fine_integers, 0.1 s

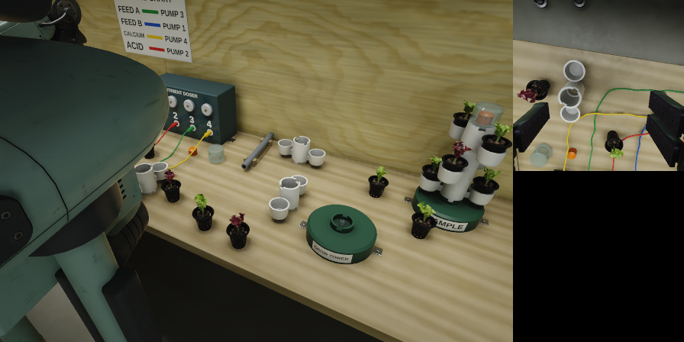R 525 288 260, 0 0 -100, 2 100 0, 102. Base. Camera -35 -355 606, 77 28 -57, 33 -94 -1
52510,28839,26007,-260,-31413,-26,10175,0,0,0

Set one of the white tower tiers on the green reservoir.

54976,23918,24820,-531,-31401,-37,8195,0,0,0
